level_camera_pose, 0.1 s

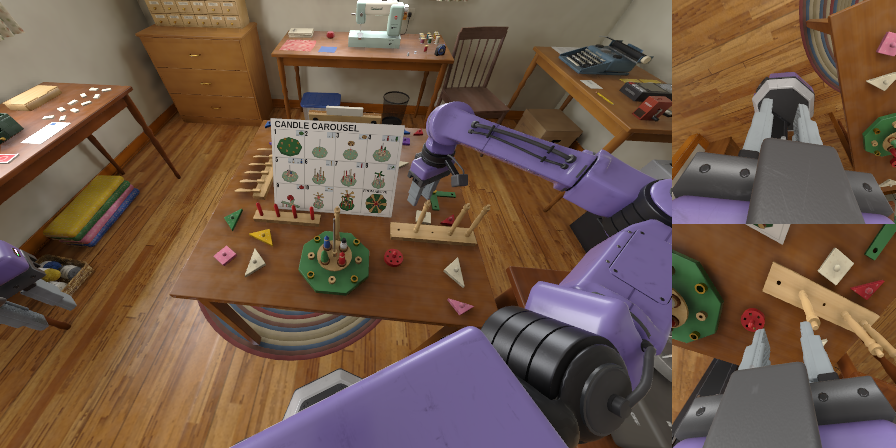R 226 470 458, -1 100 0, 87 1 49, 38. L -440 375 122, 0 100 0, 61 0 80, 27. Base. Camera 1425, 0 79 61, 100 0 0
R557618365499600500587501549038 L390594281500600500561500580027 B500500500

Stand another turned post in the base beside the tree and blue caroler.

R565619368500600500587500549038
